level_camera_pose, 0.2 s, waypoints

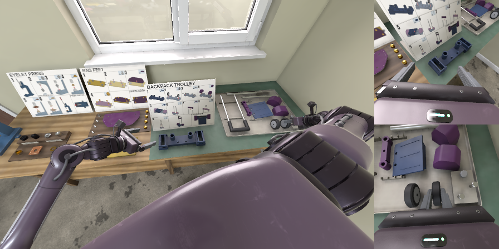R 653 643 487, -6 82 57, 100 0 10, 21. L -206 531 308, 47 65 60, 79 0 -62, 110. Base. Head -30 54. Camera 711, 0 81 58, 100 0 0
R663661372494582557600500510021 L448633327547565560579500438110 B500500500 E500500

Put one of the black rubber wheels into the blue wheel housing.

R663657372494582557600500510000 E501500
